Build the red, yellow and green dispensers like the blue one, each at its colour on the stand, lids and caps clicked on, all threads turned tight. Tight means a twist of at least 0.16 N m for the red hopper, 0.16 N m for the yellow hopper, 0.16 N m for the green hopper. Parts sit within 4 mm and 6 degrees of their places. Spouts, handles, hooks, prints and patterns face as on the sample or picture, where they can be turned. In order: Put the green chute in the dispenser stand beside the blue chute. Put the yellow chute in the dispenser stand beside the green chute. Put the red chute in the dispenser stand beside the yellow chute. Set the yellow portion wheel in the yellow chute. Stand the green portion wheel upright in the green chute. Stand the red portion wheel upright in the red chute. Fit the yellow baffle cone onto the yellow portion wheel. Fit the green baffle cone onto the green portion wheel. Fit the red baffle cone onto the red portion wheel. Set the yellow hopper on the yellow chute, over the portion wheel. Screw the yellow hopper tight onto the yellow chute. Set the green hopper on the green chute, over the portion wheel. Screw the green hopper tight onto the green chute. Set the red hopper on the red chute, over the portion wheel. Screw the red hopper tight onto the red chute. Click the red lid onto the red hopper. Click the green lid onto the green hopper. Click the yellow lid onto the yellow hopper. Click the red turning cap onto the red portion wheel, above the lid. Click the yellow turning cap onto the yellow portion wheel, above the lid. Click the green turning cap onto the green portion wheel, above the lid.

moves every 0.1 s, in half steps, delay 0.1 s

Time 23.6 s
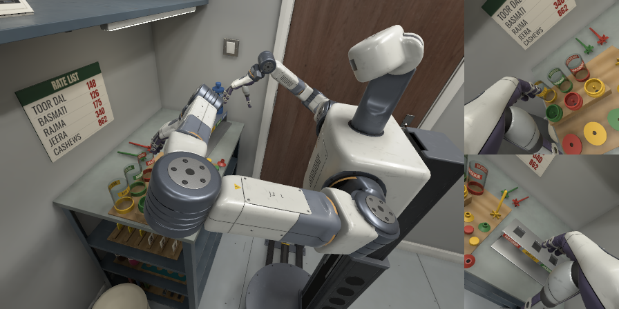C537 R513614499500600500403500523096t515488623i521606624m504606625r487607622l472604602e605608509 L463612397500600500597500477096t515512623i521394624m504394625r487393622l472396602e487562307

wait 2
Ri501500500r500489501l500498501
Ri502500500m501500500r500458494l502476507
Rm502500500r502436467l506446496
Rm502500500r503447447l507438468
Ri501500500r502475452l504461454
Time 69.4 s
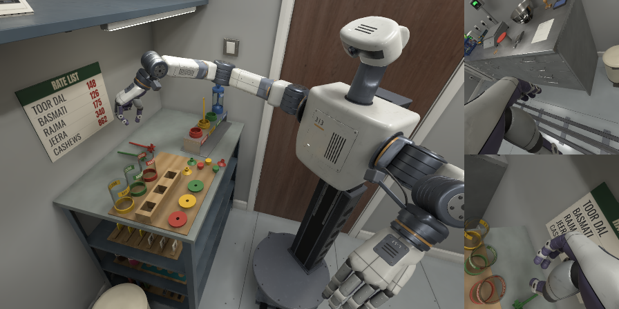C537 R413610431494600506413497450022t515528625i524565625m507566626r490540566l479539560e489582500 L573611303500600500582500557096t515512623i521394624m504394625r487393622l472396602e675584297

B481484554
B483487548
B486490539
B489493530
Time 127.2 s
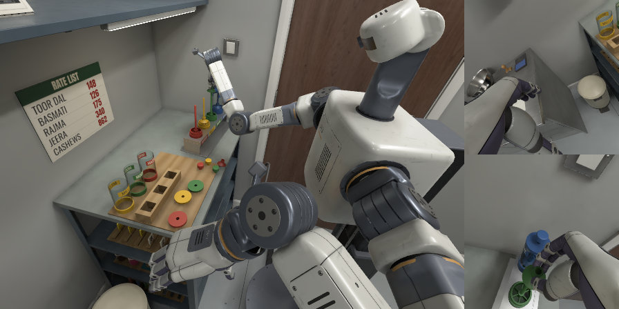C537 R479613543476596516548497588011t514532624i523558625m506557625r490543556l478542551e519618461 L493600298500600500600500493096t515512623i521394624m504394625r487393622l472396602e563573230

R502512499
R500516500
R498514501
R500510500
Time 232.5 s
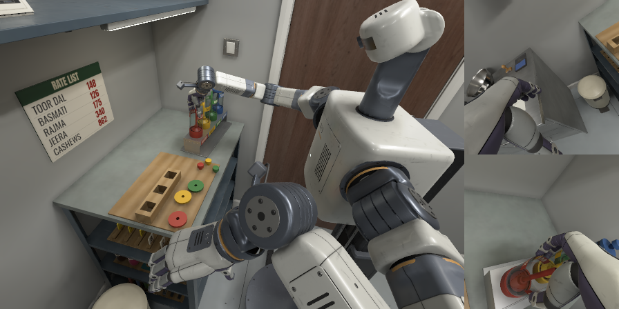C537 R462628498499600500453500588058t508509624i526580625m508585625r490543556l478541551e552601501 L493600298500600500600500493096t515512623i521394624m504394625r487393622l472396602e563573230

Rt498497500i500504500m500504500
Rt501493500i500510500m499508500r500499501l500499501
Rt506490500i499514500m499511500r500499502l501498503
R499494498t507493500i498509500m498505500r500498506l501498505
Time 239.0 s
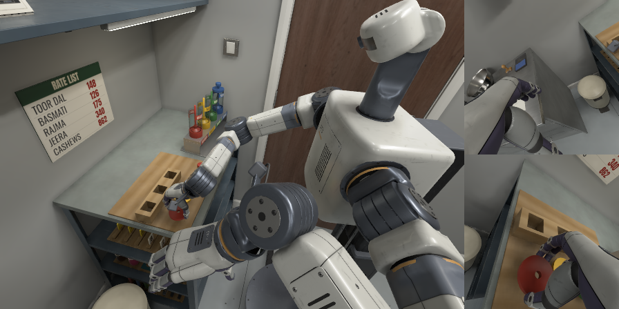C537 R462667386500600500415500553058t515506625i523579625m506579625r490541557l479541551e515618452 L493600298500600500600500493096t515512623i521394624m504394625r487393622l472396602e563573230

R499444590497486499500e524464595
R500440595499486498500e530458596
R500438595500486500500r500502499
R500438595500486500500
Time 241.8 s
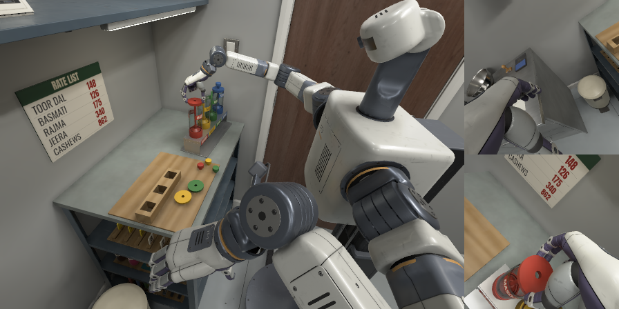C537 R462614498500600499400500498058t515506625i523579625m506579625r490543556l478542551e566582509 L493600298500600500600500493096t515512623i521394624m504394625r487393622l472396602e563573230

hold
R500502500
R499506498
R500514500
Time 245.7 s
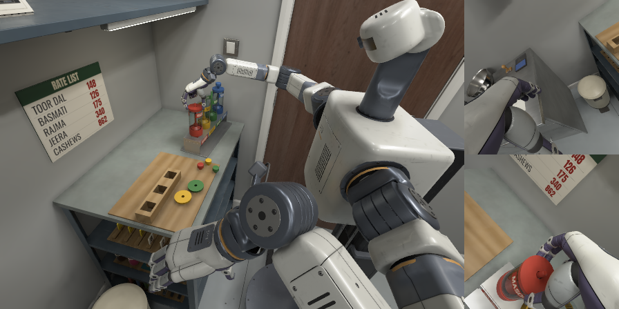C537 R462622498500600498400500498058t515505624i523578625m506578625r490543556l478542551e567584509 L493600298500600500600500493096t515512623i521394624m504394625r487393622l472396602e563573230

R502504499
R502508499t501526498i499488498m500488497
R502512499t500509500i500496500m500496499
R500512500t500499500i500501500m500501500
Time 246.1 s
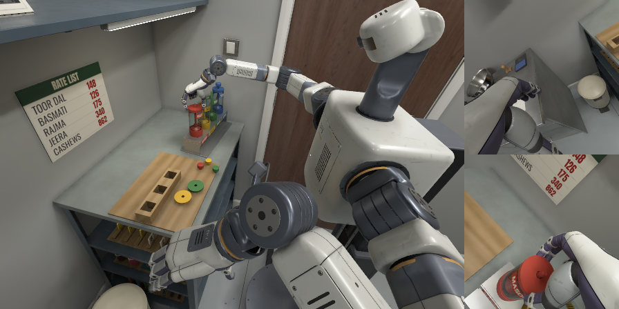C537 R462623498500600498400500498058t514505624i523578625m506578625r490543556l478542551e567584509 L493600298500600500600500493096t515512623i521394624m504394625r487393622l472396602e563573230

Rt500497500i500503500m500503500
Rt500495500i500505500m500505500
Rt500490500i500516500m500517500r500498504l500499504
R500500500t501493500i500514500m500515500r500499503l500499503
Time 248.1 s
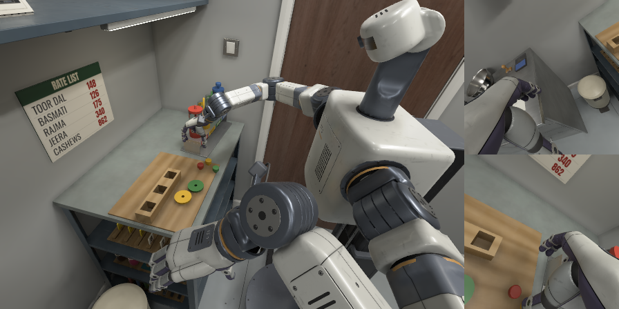C537 R469645449500600499412500547081t515498625i523595625m506595625r490540566l479539559e548597500 L493600298500600500600500493096t515512623i521394624m504394625r487393622l472396602e563573230

R512570412500528500500
R512570414500528500500
R511568417500526500500
R511562427500524500500
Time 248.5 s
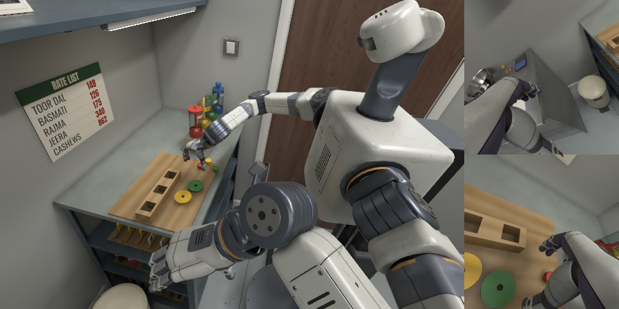C537 R471659431499600499423500563081t515498625i523595625m506595625r490540566l479539559e535610487 L493600298500600500600500493096t515512623i521394624m504394625r487393622l472396602e563573230

R508554451502516499500e473536453
R504542478
R502524496
hold
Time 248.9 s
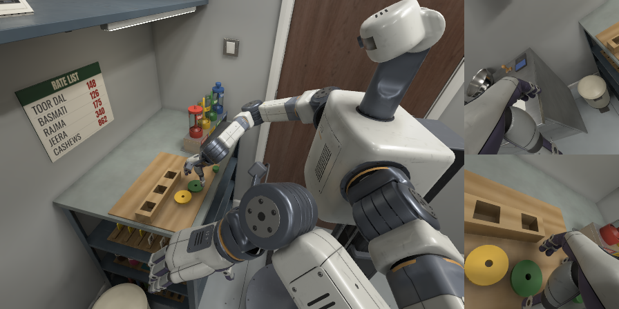C537 R473668425500600500427500569081t515498625i523595625m506595625r490540566l479539559e532616480 L493600298500600500600500493096t515512623i521394624m504394625r487393622l472396602e563573230

hold
hold
R497512499
R497524499497500499500
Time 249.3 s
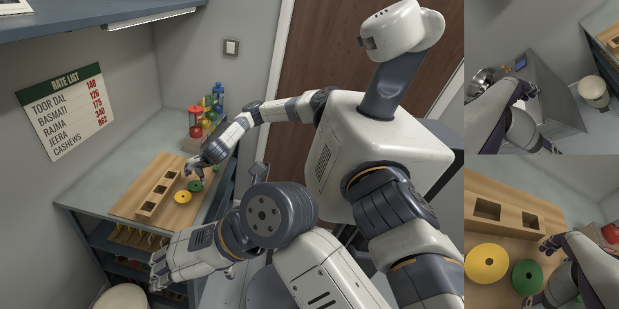C537 R472669425500600500427500569081t515498625i523595625m506595625r490540566l479539559e532616480 L493600298500600500600500493096t515512623i521394624m504394625r487393622l472396602e563573230

R500532500
R500530500t500505500i500494500m500495500
R500528500
R500524500i500494500m500495500
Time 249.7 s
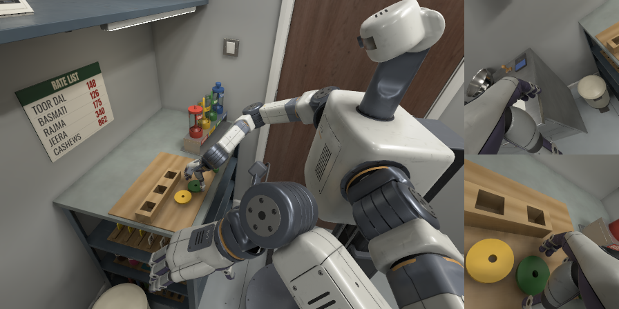C537 R472675425500600499427501569074t515502625i523590625m506592625r490540566l479539559e533619479 L493600298500600500600500493096t515512623i521394624m504394625r487393622l472396602e563573230

R500512500t500504500i500494500m500495500
Rt500504500i500494500m500495500
R500500500t500504500i500494500m500495500
Rt500504500i500494500m500495500
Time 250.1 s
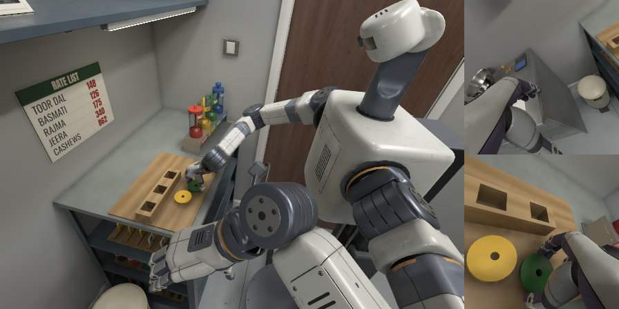C537 R472677425500600499427501569064t515506625i523584625m506586625r490540566l479539559e534619479 L493600298500600500600500493096t515512623i521394624m504394625r487393622l472396602e563573230

Rt500504500i500495500m500495500
Rt500501500i500499500m500499500
Rt500513500i500495500m500495500r500500498l500501499
Rt501526497i499489499m500490498r500500497l501500498
R500492500t502534495i499485498m500485497l501500497
R500482500i499484498r500500497l501500497
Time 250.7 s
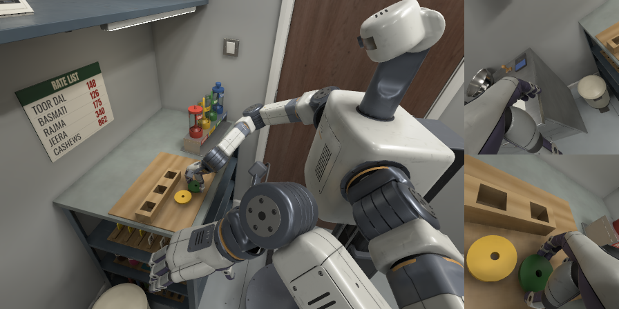C537 R472677425500600499427501569059t515509625i524582625m506584625r490540564l479539558e534619479 L493600298500600500600500493096t515512623i521394624m504394625r487393622l472396602e563573230

R500472500t502533494i499482497m499483496r500500497
R500470500r500500497l500500497e492484506
R500474500r500500497l500500498
R500480500l500501498
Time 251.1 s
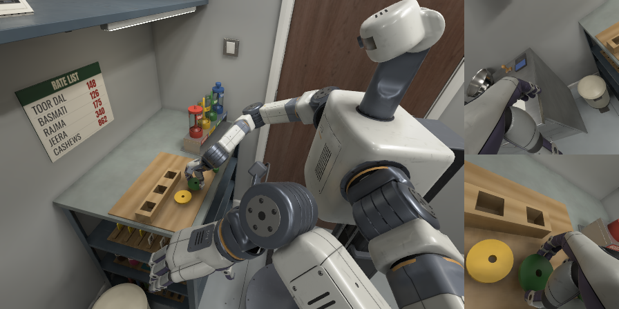C537 R472671425500600499427501569058t516509625i524581625m506583625r490540561l479539555e532617480 L493600298500600500600500493096t515512623i521394624m504394625r487393622l472396602e563573230

R500488500r500501497l500501498
hold
hold
R499488513500498500500r499501499l500501499
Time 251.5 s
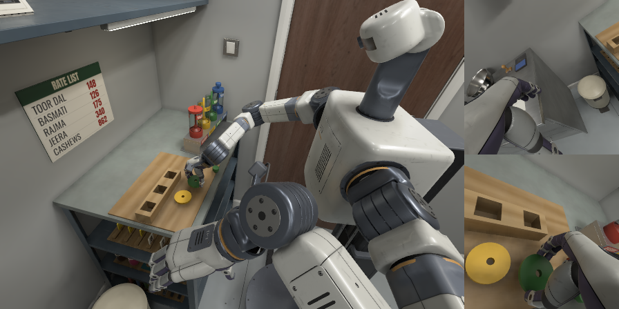C537 R472669425500600499427501569058t516509625i524581625m506583625r491541558l479540552e532616480 L493600298500600500600500493096t515512623i521394624m504394625r487393622l472396602e563573230

R500472529500496500500
R502452549500492500500
R504436563500490500500r500501499l500501499
R504426573500488500500
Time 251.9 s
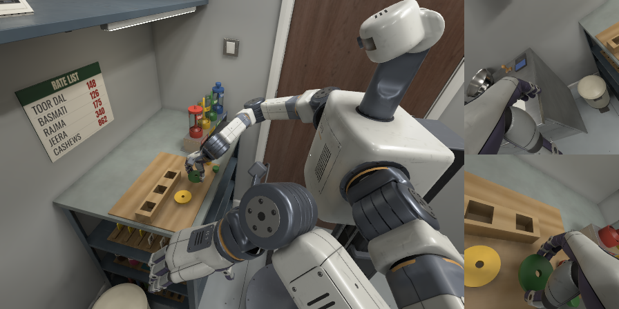C537 R473662432500600499425501566058t516509625i524581625m506583625r490541557l478541552e537610488 L493600298500600500600500493096t515512623i521394624m504394625r487393622l472396602e563573230

R503422575500486500500e548438559
R504422577500486500500e554436557
R504422577500488500500e557440551
R504420580500488500500
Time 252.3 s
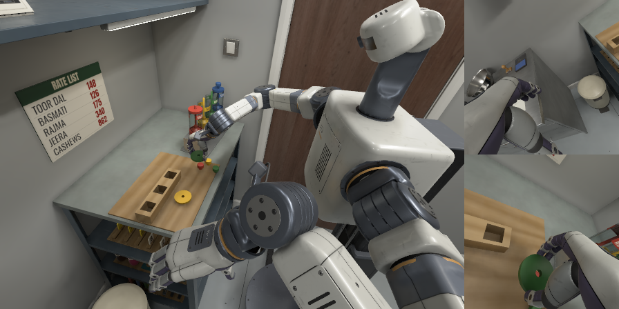C537 R473646448500600499419501558058t516509625i524581625m506583625r490542556l478542551e548597500 L493600298500600500600500493096t515512623i521394624m504394625r487393622l472396602e563573230

R504422577500486500500
R503420578500486500500
R504422577500486500500
R504422577500488500500
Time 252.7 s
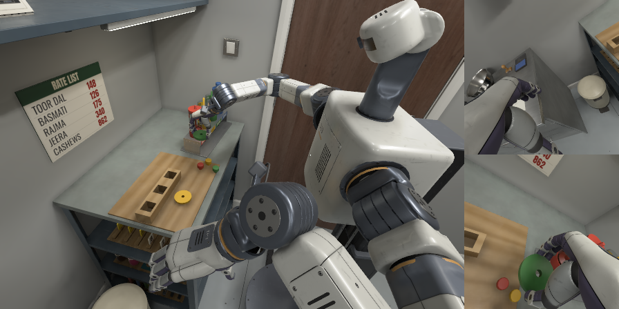C537 R474630464500600499413501550058t516509625i524581625m506583625r490542556l478542551e561587507 L493600298500600500600500493096t515512623i521394624m504394625r487393622l472396602e563573230

R504424580500488500500
R504432587500486500500
R504444594500486500500
R506458600500486500500
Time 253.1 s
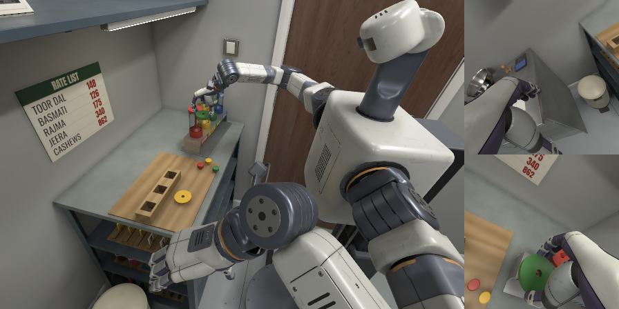C537 R475615481500600499409501541058t516509625i524581625m506583625r490542556l478542551e572581510 L493600298500600500600500493096t515512623i521394624m504394625r487393622l472396602e563573230

R505470606501486502500
R504484609501486502500
R505494610500486500500
R505500610500486500500
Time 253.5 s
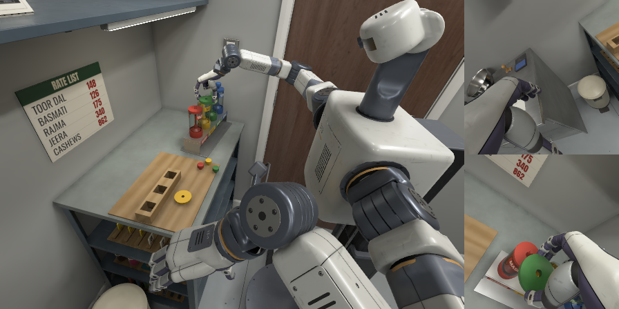C537 R476609503500600499405500532058t516509625i524581625m506583625r490542556l478542551e580578511 L493600298500600500600500493096t515512623i521394624m504394625r487393622l472396602e563573230

R505500610500486500500
R505500610501486502500
R505500610501488502500
R505502603503488501500
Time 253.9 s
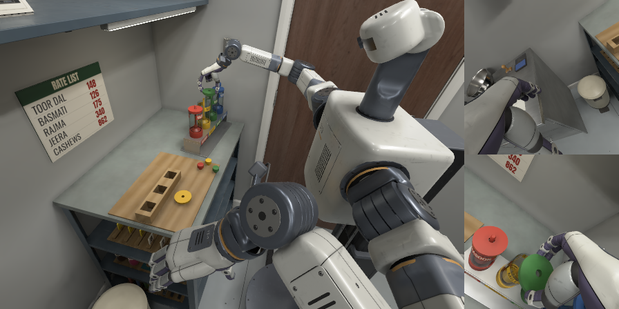C537 R477609527500600498402500522058t516509625i524581625m506583625r490542556l478542551e580578511 L493600298500600500600500493096t515512623i521394624m504394625r487393622l472396602e563573230

R505504591502488499500
R503514561
R500524529500496500500e492498503
R501520509
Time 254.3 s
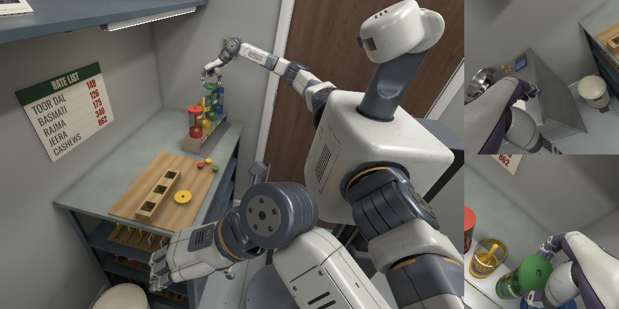C537 R478611543500600498401501516058t516509625i524581625m506583625r490542556l478542551e576579511 L493600298500600500600500493096t515512623i521394624m504394625r487393622l472396602e563573230

hold
hold
hold
R498506501
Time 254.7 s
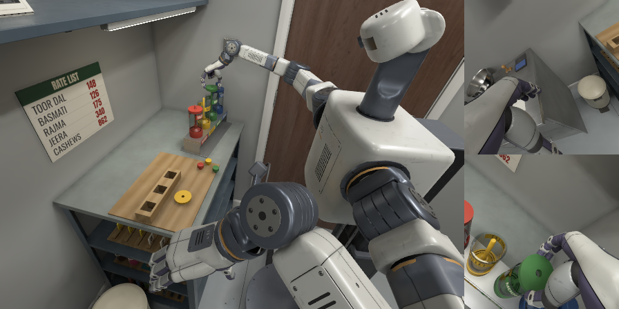C537 R478613543500600499401500515058t516509625i524581625m506583625r490542556l478542551e576579511 L493600298500600500600500493096t515512623i521394624m504394625r487393622l472396602e563573230

R498512501
R500516500
R502518499
R500520500
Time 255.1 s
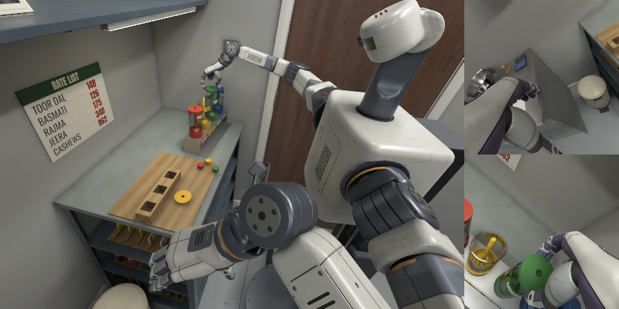C537 R478616544500600499401500515058t516509625i524581625m506583625r490542556l478542551e576579511 L493600298500600500600500493096t515512623i521394624m504394625r487393622l472396602e563573230

R500524500
R500522500
R500516500
R500510500
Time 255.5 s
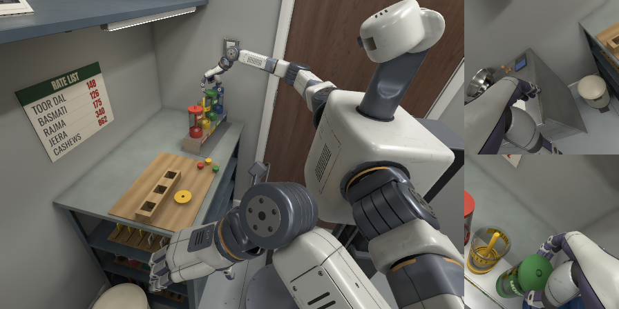C537 R478620544500600499401500515058t516509625i524581625m506583625r490542556l478542551e577580511 L493600298500600500600500493096t515512623i521394624m504394625r487393622l472396602e563573230

hold
hold
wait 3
R499504498
R499510498
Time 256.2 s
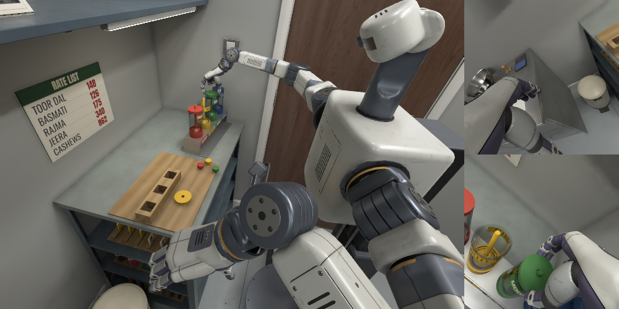C537 R478621544500600499401500515058t516509625i524581625m506583625r490542556l478542551e577580511 L493600298500600500600500493096t515512623i521394624m504394625r487393622l472396602e563573230

R500514500i498482498m501484497r500501499
R500512500
hold
R500504500
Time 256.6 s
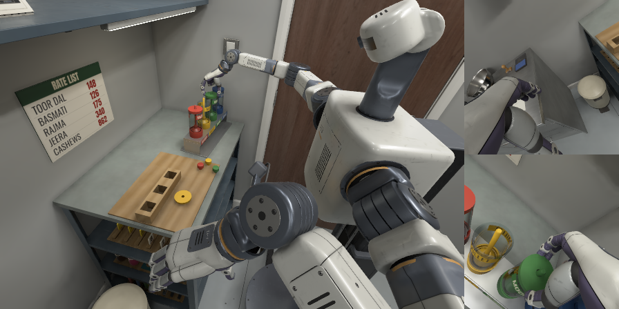C537 R478623543500600499401500515058t516509625i524581625m507583625r490543556l478542551e577580511 L493600298500600500600500493096t515512623i521394624m504394625r487393622l472396602e563573230

hold
hold
R500518500
R500532500
R500544500501500497500
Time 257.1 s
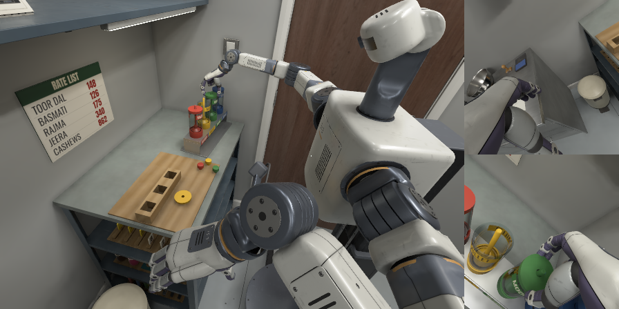C537 R478623543499600499401499515058t515509625i524581625m507583625r490543556l478542551e577580511 L493600298500600500600500493096t515512623i521394624m504394625r487393622l472396602e563573230

R499554503
R499552503
hold
R499534506
